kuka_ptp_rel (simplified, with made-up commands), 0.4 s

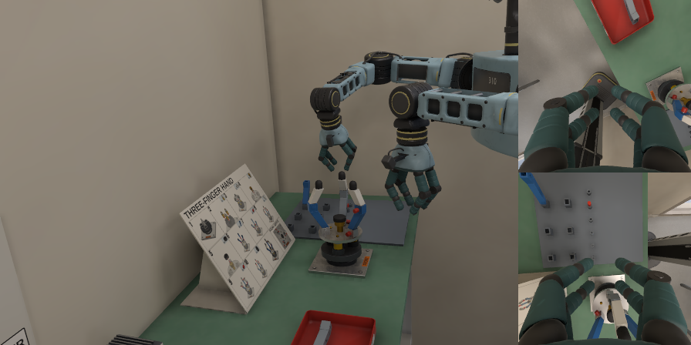R joints 100 37 -106 92 98 -97 -105, 470 -204 255, -18 -23 -96, -92 38 8, 28, tips 19 -23 131, 19 22 131, -19 23 131, -19 -23 131. L joints 98 71 -93 127 -85 92 5, 383 250 290, 0 0 -100, 64 -77 0, 17, tips 19 17 131, 19 -16 131, -19 -16 131, -19 16 131. Torso joints 845. Base. Camera 656 1178 674, 5 -96 -29, -100 -2 -10

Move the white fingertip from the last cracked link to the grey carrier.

R: PTP_REL {A1 0.08, A2 -2.52, A3 3.91, A4 3.89, A5 -0.80, A6 9.60, A7 3.61}
R: GRIP(28.7)
L: PTP_REL {A1 0.02, A2 -0.06, A3 0.02, A4 -0.13, A5 0.05, A6 0.04, A7 -0.06}
L: GRIP(16.5)
